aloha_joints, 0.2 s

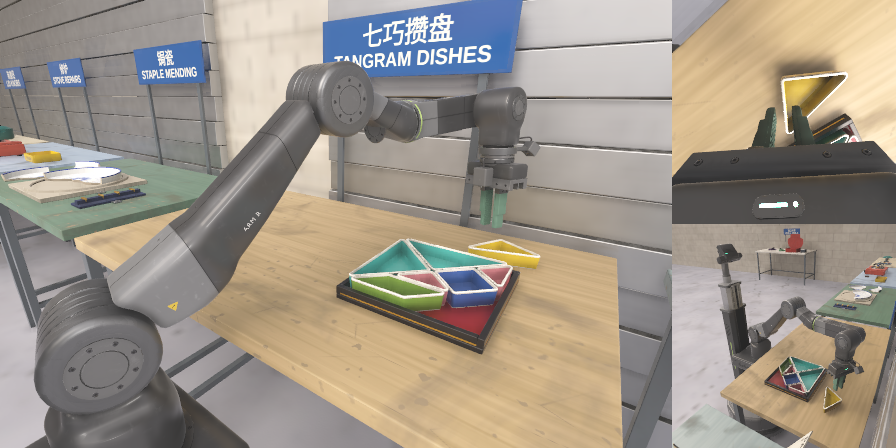R joints 17 58 28 -5 95 12, 707 -278 76, -4 -7 -100, -48 -88 8, 20. Torso joints 266. Base. Camera -52 -435 320, 76 56 -34, 60 -80 0
[0.289, 1.011, 0.482, -0.079, 1.661, 0.203, 0.18, 0.266, 0.000, 0.000, 0.000]

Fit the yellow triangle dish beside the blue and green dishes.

[0.290, 1.011, 0.498, -0.078, 1.645, 0.202, 0.18, 0.266, 0.000, 0.000, 0.000]
